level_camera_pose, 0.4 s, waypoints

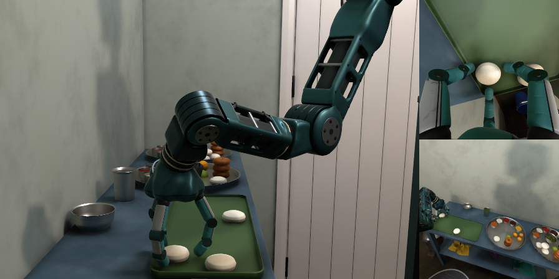R -57 298 713, 0 100 0, 61 0 -79, 63, tips 0 -39 152, 35 20 152, -34 20 153. Base. Camera 323, 0 15 99, 100 -1 0
R486575428500600500561500421063t500500500i500500500m500500500 B500500500

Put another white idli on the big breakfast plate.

R486575428500600500561500421054t500505500i496498500m505497499
